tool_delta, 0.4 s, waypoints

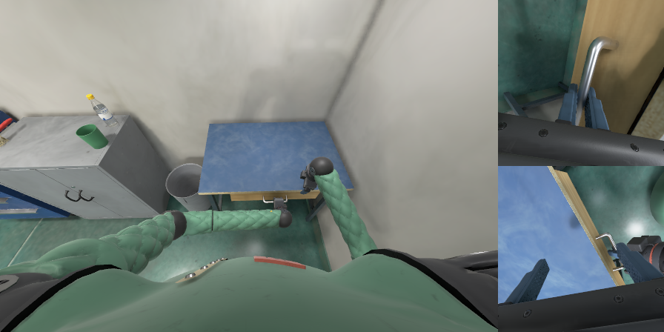R 284 743 430, -1 97 24, -26 23 -94, 100. L 158 949 420, -4 68 74, -1 -74 68, 12. Base. Camera 1655, 0 81 58, 100 0 0

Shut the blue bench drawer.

R500500500 L498503504500499501497 B500500500
